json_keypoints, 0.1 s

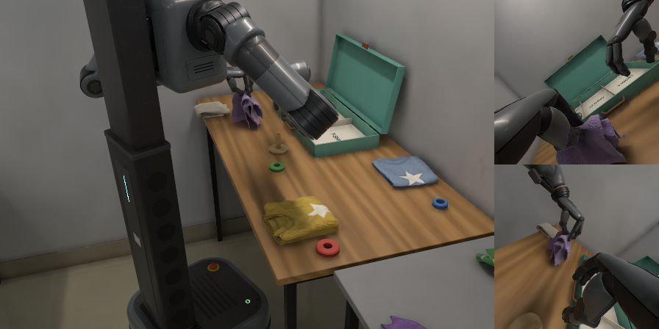R 392 -32 125, 9 16 -98, 44 88 18, 52, tips 17 12 123, 27 81 125, 6 81 125, -16 81 121. L 399 180 129, 38 -16 -91, -84 34 -41, 1, tips 15 -35 124, 24 -51 125, 6 -54 126, -13 -48 121. Base. Camera -523 -1154 725, 49 72 -48, 81 -58 -5
{"right": {"points": [381.1, -50.9, 243.6, 375.6, -63.8, 119.0, 407.5, -0.3, 132.0], "thumb": [16.8, 12.5, 123.5], "index": [26.7, 81.0, 124.8], "middle": [5.6, 81.5, 124.7], "ring": [-15.6, 80.8, 121.3]}, "left": {"points": [353.0, 199.7, 237.9, 389.8, 183.7, 124.4, 407.6, 176.6, 133.1], "thumb": [15.1, -34.9, 123.7], "index": [23.8, -51.3, 125.2], "middle": [5.6, -53.6, 126.3], "ring": [-12.7, -48.3, 121.5]}, "base": [0.0, 0.0, 0.000]}

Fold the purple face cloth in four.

{"right": {"points": [381.1, -50.9, 243.6, 375.6, -64.0, 119.0, 407.5, -0.3, 132.0], "thumb": [16.5, 11.8, 123.2], "index": [26.6, 81.0, 124.8], "middle": [5.6, 81.7, 124.2], "ring": [-15.9, 80.9, 121.3]}, "left": {"points": [337.3, 206.1, 231.0, 375.0, 189.7, 117.9, 391.9, 183.0, 126.2], "thumb": [22.0, -73.5, 104.0], "index": [21.8, -26.2, 112.2], "middle": [5.6, -38.8, 117.9], "ring": [-12.2, -48.7, 121.3]}}
